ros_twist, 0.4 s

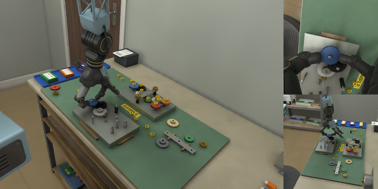R 566 130 68, 0 11 -99, 100 0 0, 37, tips 0 -32 158, 30 122 160, 0 28 160, -30 122 160. Camera 47 -420 596, 72 44 -54, 57 -82 10

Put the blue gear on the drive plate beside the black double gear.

twist: {linear: {x: 0.001, y: 0.001, z: 0.016}, angular: {x: 0.00, y: 0.00, z: 0.00}}
gripper: {position: 0.037}
thumb: {thumb_x: 0.000, thumb_y: -0.016, thumb_z: 0.005}
index: {index_x: 0.000, index_y: -0.002, index_z: 0.003}
middle: {middle_x: 0.000, middle_y: 0.021, middle_z: 0.007}
ring: {ring_x: 0.000, ring_y: -0.002, ring_z: 0.003}
